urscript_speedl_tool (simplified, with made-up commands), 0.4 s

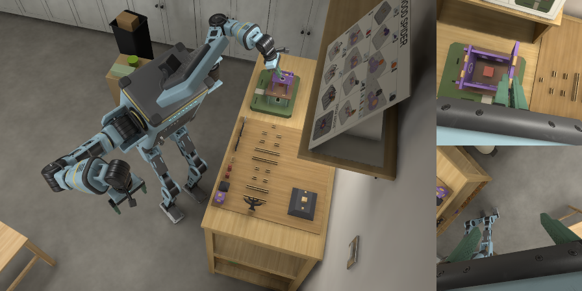R -338 1248 595, 1 100 0, -72 1 -69, 110. L 310 1391 1383, 45 88 -13, -29 0 -96, 6. Base. Camera 1634, -1 83 56, 100 1 0

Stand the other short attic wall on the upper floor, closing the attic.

right: speedl(in_tool([0.000, 0.000, 0.000, 0.00, 0.00, 0.00]), a=5)
right: rq_move(0)
left: speedl(in_tool([-0.036, -0.005, 0.048, -0.01, -0.01, -0.01]), a=5)
left: rq_move(255)
set_base([0.000, 0.000, 0.000])
